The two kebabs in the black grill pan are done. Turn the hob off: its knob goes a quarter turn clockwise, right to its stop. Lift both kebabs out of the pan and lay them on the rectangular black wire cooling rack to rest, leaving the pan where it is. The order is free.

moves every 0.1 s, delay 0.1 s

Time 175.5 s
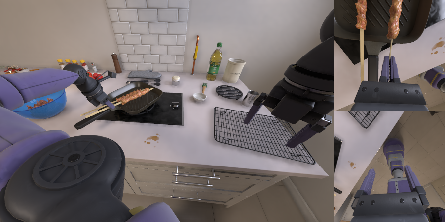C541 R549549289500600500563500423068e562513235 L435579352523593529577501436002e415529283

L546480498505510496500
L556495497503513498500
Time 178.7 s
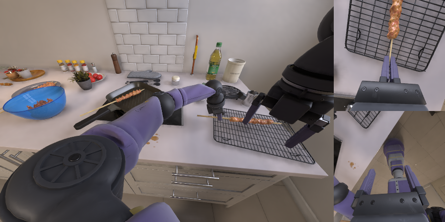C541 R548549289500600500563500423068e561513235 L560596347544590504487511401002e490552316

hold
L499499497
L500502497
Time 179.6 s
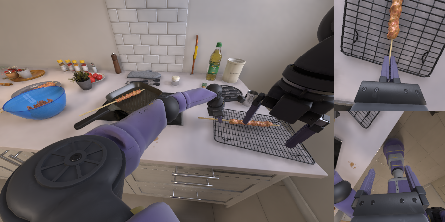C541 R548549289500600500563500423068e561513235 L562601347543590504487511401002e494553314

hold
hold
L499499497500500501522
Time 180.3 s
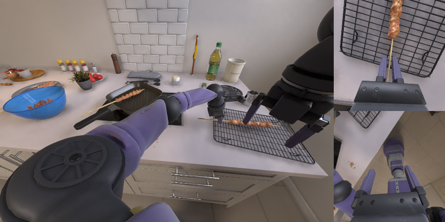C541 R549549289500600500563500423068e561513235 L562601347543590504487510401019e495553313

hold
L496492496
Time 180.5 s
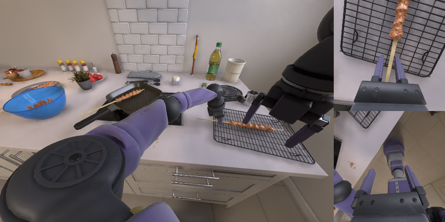C541 R548549289500600500563500423068e561513235 L562601347543590504487510401024e495553313

L492479496
L486465496500499500500
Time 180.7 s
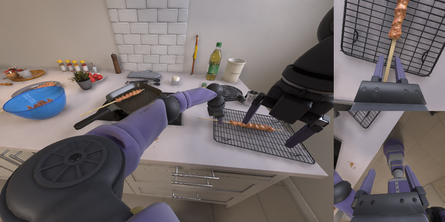C541 R548549289500600500563500423068e561513235 L561599347543590504487510401024e493553314

L480454496
L470454498499497501500e475480511
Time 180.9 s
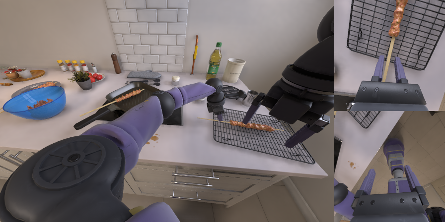C541 R548549289500600500563500423068e561513235 L557590347543590504488511401024e486548318

L455466502498493503500
L444479505497489504500
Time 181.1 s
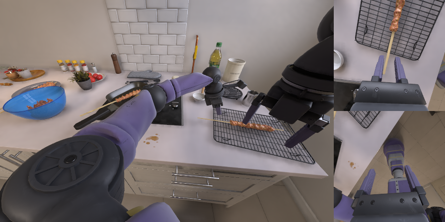C541 R548549289500600500563500423068e561513235 L550580347542591505491510401024e477545320

L438490506496487505500
L436496507495486506500
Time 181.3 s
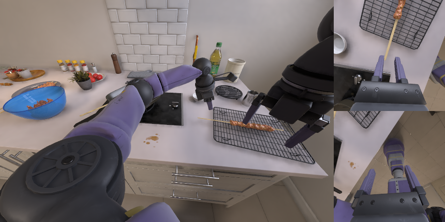C541 R549549289500600500563500423068e561513235 L537577349538592507500508400024e466544321

L436497507495486506500
L436497507496486506500
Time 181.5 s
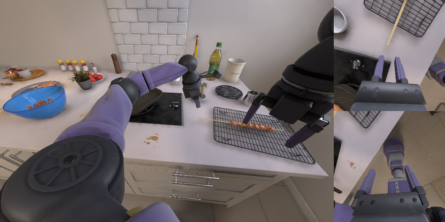C541 R549549289500600500563500423068e561513235 L523576351534594508510505401024e456542319

L436497507496486506500
L435498507495485506500
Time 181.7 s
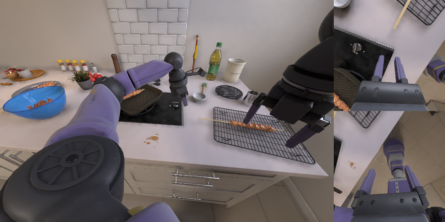C541 R549549289500600500563500423068e562513235 L513576353530595509518503402024e452541318

L435498507496485506500
L435497507496485506500
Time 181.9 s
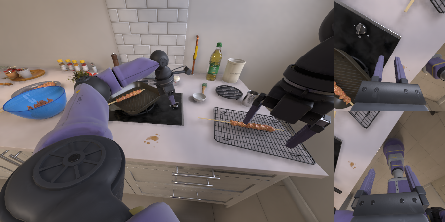C541 R549549289500600500563500423068e562513235 L495575355524597508532500405024e440538313

L436497507496485506500
L436497507496485506500
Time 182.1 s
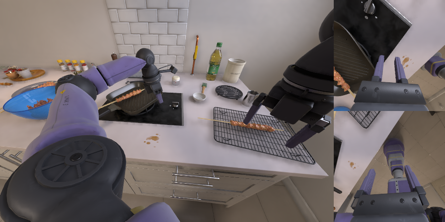C541 R549549289500600500563500423068e562513235 L485575357521597508540499408024e437537311

L435497507496485506500
L435497507496485506500
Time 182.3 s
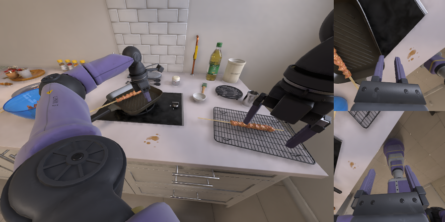C541 R549549289500600500563500423068e562513235 L471574359516598507550498413024e433535308

L435497507496486506500
L437497506497486506500
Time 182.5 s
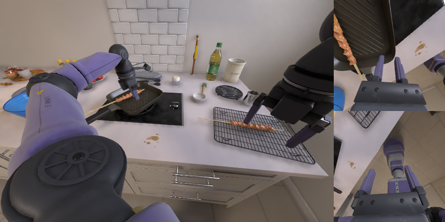C541 R549549289500600500563500423068e562513235 L457574361511599506559498420024e430534306

L441497506497487506500
L448499505497488506500
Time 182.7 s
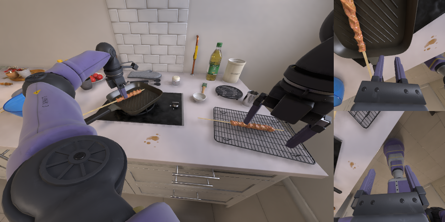C541 R549549289500600500563500423068e562513235 L439573363506600504569498428024e431534306

L456502504498490505500
L469507500499493504500
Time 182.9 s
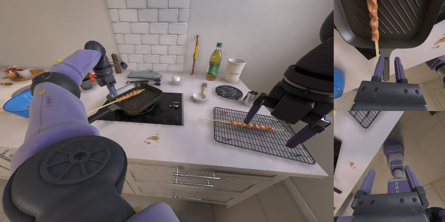C541 R549549289500600500563500423068e562513235 L431573365503600502574499433024e433535308

L484514497498496503500
L492511496499498502500
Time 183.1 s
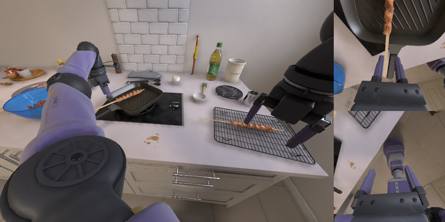C541 R549549289500600500563500423068e562513235 L424574366502600501578499437024e437536311

L498505496
hold
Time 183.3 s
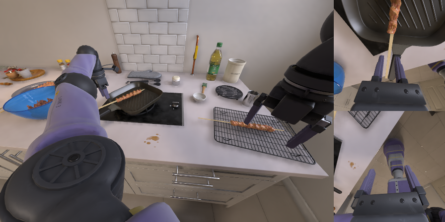C541 R549549289500600500563500423068e562513235 L422577366500600500579499438024e439536312

hold
hold
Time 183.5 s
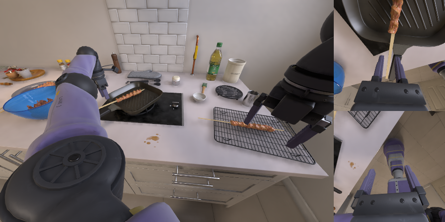C541 R549549289500600500563500423068e562513235 L421577366500600500579500438024e440536312

hold
L503508496e496503497
L504517495
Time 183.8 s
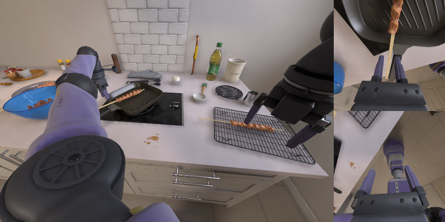C541 R549549289500600500563500423068e562513235 L421578366500600500579500438024e440536312

L502519494500499500500
L501517494
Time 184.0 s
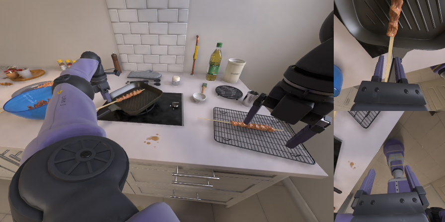C541 R549549289500600500563500423068e562513235 L422584366499600500579500439024e437537311

L501512495
L501507496
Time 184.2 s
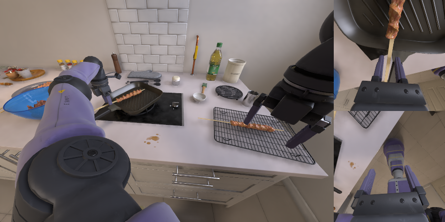C541 R549549289500600500563500423068e562513235 L422587365499600500579500439024e436538310

L501503496
hold
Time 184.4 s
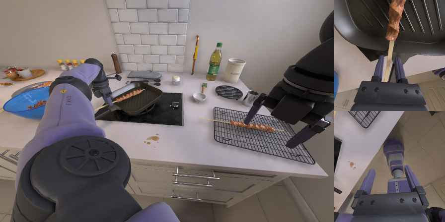C541 R549549289500600500563500423068e562513235 L422588365500600500579500439024e436538310

hold
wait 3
L502500495
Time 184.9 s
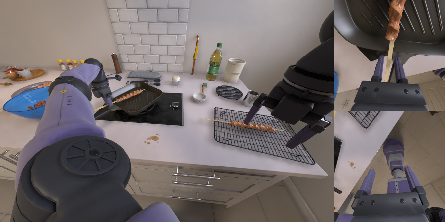C541 R549549289500600500563500423068e562513235 L422588365500600500579500439024e436538310

L503500495
hold
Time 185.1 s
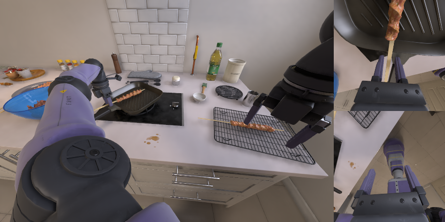C541 R549549289500600500563500423068e562513235 L422588365500600500579500439024e435537310

hold
L500499496500500500484
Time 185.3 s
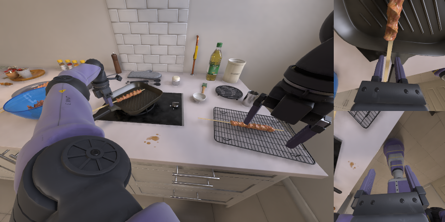C541 R549549289500600500563500423068e562513235 L423588365500600500579500439024e435537310

hold
hold
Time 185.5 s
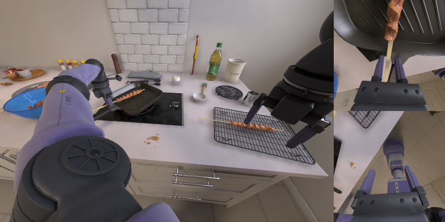C541 R549549289500600500563500423068e562513235 L423588365500600500579500439021e435537310

hold
hold
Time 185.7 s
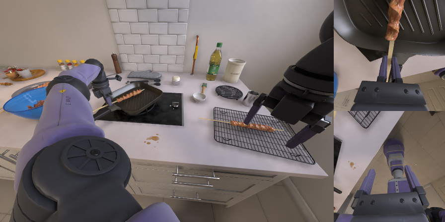C541 R549549289500600500563500423068e562513235 L423588365500600500579500439009e436537310

hold
L501499496501500500497
hold
